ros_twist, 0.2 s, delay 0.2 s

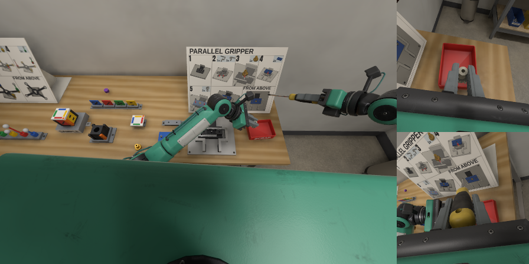R 494 -349 240, 60 51 -62, 17 -84 -52, 33. L 473 -222 93, 4 -82 -58, -100 -5 0, 15. Base. Head 4 63. Camera 117 1 677, 45 3 -89, 6 -100 0

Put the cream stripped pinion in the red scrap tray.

right_twist: {linear: {x: 0.000, y: 0.000, z: 0.000}, angular: {x: 0.00, y: 0.00, z: 0.00}}
right_gripper: {position: 0.000}
left_twist: {linear: {x: 0.009, y: -0.077, z: -0.031}, angular: {x: 0.00, y: 0.00, z: 0.00}}
left_gripper: {position: 0.000}
cmd_vel: {linear: {x: 0.000, y: 0.000}, angular: {z: 0.00}}
head: {pan: 0.00, tilt: 0.00}
